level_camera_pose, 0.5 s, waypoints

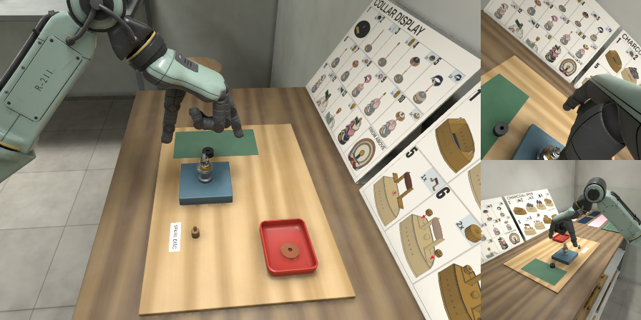R -59 357 495, 4 100 -5, 99 -3 10, 78, tips 19 -10 148, 22 123 149, 8 51 97, -13 48 80. Camera 480, 2 65 76, 100 -3 0
R485589374504600495599497510078t500500500i500500500m500500500r500500500

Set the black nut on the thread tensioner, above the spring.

R485589375504600495599497510072t501504500i498496501m500501493
